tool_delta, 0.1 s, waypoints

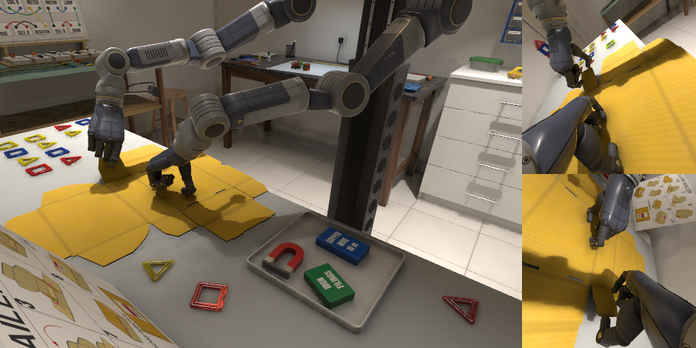R -365 371 749, -30 95 5, 35 16 -92, 28, tips 16 18 106, 16 78 108, 6 44 74, -10 40 66, -22 39 60. L -195 410 673, -2 100 0, 91 1 -41, 29, tips 16 -17 107, 16 -78 107, 6 -44 74, -10 -41 66, -22 -39 60. Base. Camera 1209, 1 47 88, 100 -3 0

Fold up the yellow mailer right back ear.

R496489524472500508499t502500499m500500500r500500500l501500499 L501502516500501501501t497501501i499500500m500500500r500501500l500500500 B500500500
